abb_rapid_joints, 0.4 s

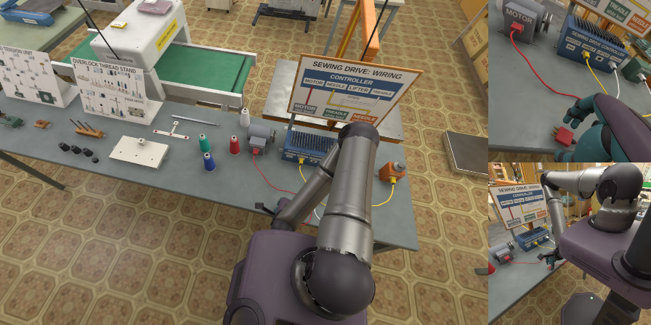R joints 8 91 23 130 17 -82 -1, 320 95 47, 7 17 -98, 94 -35 0, 40, tips 15 19 124, 24 74 126, 6 75 126, -10 40 66, -21 39 59. Torso joints 883. Base. Camera 8 170 952, 49 12 -86, 23 -97 0
MoveAbsJ [8.0,91.1,22.7,130.0,17.0,-82.0,-0.9], vmax, fine, tool0;
g_MoveTo 40.2;
Set_thumb [15.2,19.4,124.3];
Set_index [24.1,74.5,125.6];
Set_middle [6.1,74.6,125.6];
Set_ring [-9.9,40.2,65.9];
Set_little [-21.1,39.4,59.3];
Set_torso [883.1];
Set_base [0.0,0.0,0.0];

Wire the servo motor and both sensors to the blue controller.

MoveAbsJ [8.8,91.3,21.5,128.9,15.9,-80.7,-0.7], vmax, fine, tool0;
g_MoveTo 27.2;
Set_thumb [15.2,25.9,123.3];
Set_index [23.1,70.5,125.1];
Set_middle [6.1,71.1,124.6];
Set_ring [-9.9,40.4,65.4];
Set_little [-20.8,39.5,59.3];
Set_base [0.0,-0.2,0.0];
